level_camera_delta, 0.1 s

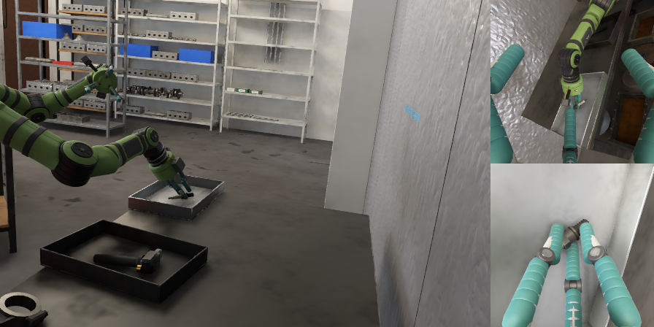R -158 455 1346, 49 79 36, 63 -61 47, 21. L -446 158 1469, 33 12 -94, -92 26 -29, 102. Camera 482, 2 25 97, 100 -9 0

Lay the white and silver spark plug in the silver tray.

R500500499500500500479 L500500500
